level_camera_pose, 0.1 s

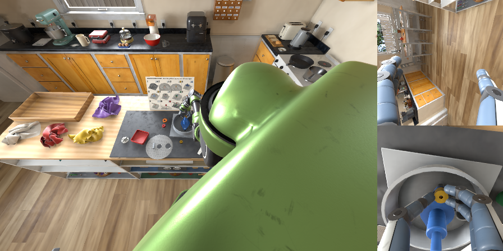R -26 851 672, 1 100 1, 99 -1 16, 15, tips 0 -17 145, 12 15 146, -12 15 146. L -544 656 -179, -82 57 9, 57 82 -6, 126, tips 0 75 145, 12 -74 147, -12 -74 147. Base. Head -54 56. Camera 922, 0 83 56, 100 0 0
R494713418501600501599499516015t500500500i500500500m500500500 L364664205418557509557582494126t500500500i500500500m500500500 B500500500 E500500

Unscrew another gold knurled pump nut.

R494713418501600500569499572001t500509497i500496499m500494498
